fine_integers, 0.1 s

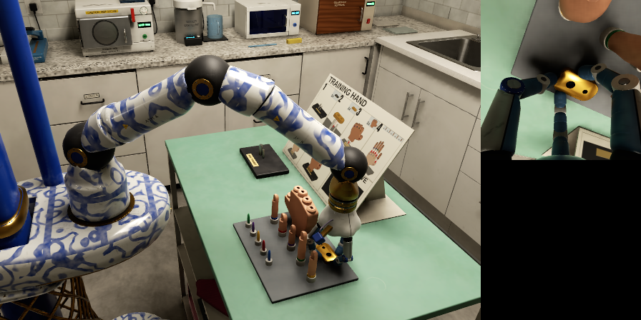R 561 -274 22, 0 0 -100, -3 100 0, 30, tips 0 -14 145, 30 17 146, -18 9 146. Base. Camera 133 -892 715, 26 82 -52, 95 -30 1
56113,-27423,2175,-531,31381,19,2983,0,-1416,14504,2956,1700,14558,-1823,934,14557,0,0,0

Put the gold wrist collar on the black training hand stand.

56127,-27429,2848,-528,31354,-18,1517,0,-1061,14339,2035,1241,14346,-962,724,14284,0,0,0
